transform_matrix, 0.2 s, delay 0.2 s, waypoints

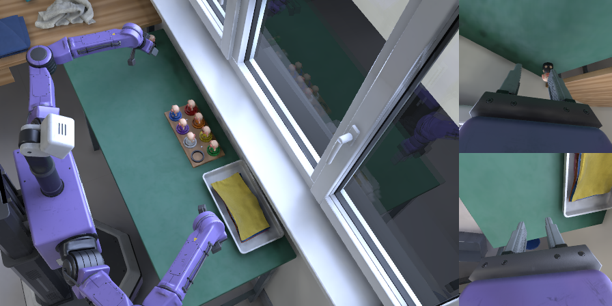R 469 -289 872, 14 2 -99, 99 10 14, 40. L 540 614 837, 41 32 -85, -63 78 -1, 55. Base. Camera 167 -734 2410, 28 42 -86, 92 -38 11
right matrix: -0.099 0.985 0.138 0.469 0.995 0.098 0.019 -0.289 0.005 0.140 -0.990 0.872; gripper: 0.040
left matrix: -0.661 -0.628 0.411 0.540 -0.538 0.778 0.324 0.614 -0.523 -0.007 -0.852 0.837; gripper: 0.055
base: 0.000 0.000 0.000

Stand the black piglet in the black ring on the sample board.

right matrix: -0.098 0.985 0.144 0.469 0.995 0.097 0.016 -0.289 0.002 0.144 -0.990 0.872
left matrix: -0.607 -0.701 0.375 0.559 -0.598 0.713 0.366 0.689 -0.524 -0.002 -0.851 0.821
